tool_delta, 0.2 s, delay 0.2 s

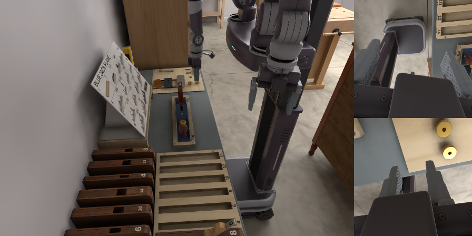R 83 633 1182, 1 100 -1, 1 1 100, 38. L 250 393 537, 0 100 1, -97 -1 24, 94. Base. Camera 716, -3 62 79, 100 5 0

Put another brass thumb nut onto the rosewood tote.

R492564537499501520500 L499501500500500500500 B500500500
